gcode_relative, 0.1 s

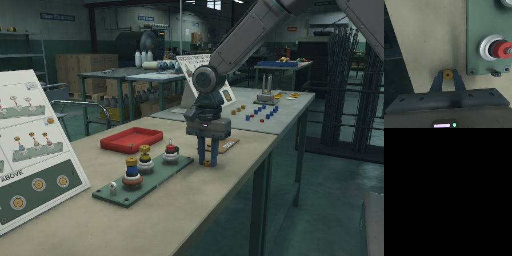R 544 -163 14, -1 1 -100, 100 -2 -1, 24. Base. Camera 232 543 326, 44 -86 -27, -89 -46 0

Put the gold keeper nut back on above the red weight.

G91 G1 X0.1 Y-0.2 Z2.9 A0.0 B0.0 C0.0 S0.0
